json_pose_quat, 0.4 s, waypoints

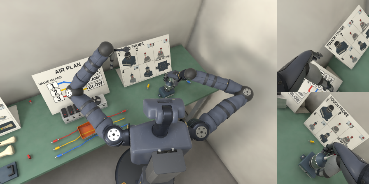R 458 -168 128, 0 0 -100, 81 58 0, 57, tips 16 11 125, 22 83 126, 4 83 126, -13 83 122, -27 84 109. L 514 221 326, 0 0 -100, -100 0 0, 96, tips 15 12 123, 21 -106 124, 4 -106 125, -13 -107 122, -28 -104 102. Base. Camera -262 183 1170, 53 -10 -84, -10 -99 5
{"right": {"position": [0.458, -0.168, 0.128], "rotation": [0.001, -0.458, -0.889, 0.001], "gripper": 0.057, "thumb": [0.016, 0.011, 0.125], "index": [0.022, 0.083, 0.126], "middle": [0.004, 0.083, 0.126], "ring": [-0.013, 0.083, 0.122], "little": [-0.027, 0.084, 0.109]}, "left": {"position": [0.514, 0.221, 0.326], "rotation": [0.000, 0.706, -0.708, 0.000], "gripper": 0.096, "thumb": [0.015, 0.012, 0.123], "index": [0.021, -0.106, 0.124], "middle": [0.004, -0.106, 0.125], "ring": [-0.013, -0.107, 0.122], "little": [-0.028, -0.104, 0.102]}, "base": [0.000, 0.000, 0.000]}

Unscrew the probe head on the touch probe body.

{"right": {"position": [0.457, -0.167, 0.127], "rotation": [0.002, -0.744, -0.669, -0.001], "thumb": [0.015, 0.010, 0.125], "index": [0.021, 0.083, 0.126], "middle": [0.004, 0.084, 0.126], "little": [-0.027, 0.085, 0.109]}, "left": {"position": [0.514, 0.222, 0.326]}}
